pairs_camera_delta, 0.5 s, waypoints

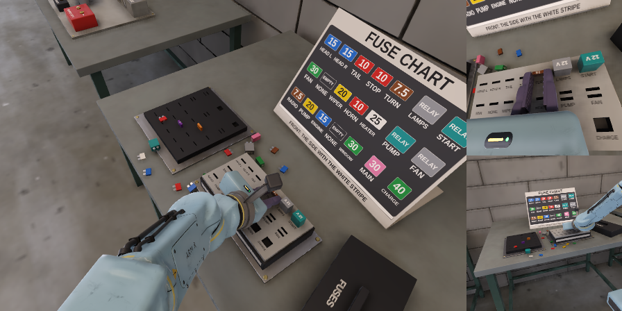R 82 88 614, 72 -11 68, 56 66 -50, 17. Base. Camera 585, 2 -63 -78

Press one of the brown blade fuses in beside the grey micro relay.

position x=+2 y=+2 z=-1 rotation rx=+0.0 ry=+0.1 rz=+0.2 grip=+15 | base forward=+0 left=+0 turn_left=+0.0
